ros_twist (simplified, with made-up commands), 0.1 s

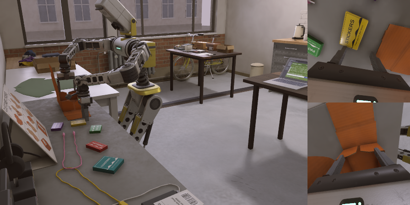R 438 -176 83, 2 1 -100, -100 3 -2, 90. L 424 263 23, 2 8 -100, -2 -100 -8, 70. Base. Camera 713 1693 563, -43 -85 -31, -89 46 -2

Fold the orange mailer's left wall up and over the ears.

right_twist: {linear: {x: 0.000, y: 0.000, z: 0.000}, angular: {x: 0.00, y: 0.00, z: 0.00}}
right_gripper: {position: 0.090}
left_twist: {linear: {x: 0.000, y: 0.000, z: 0.000}, angular: {x: 0.00, y: 0.00, z: 0.00}}
left_gripper: {position: 0.070}
cmd_vel: {linear: {x: 0.000, y: 0.000}, angular: {z: 0.00}}
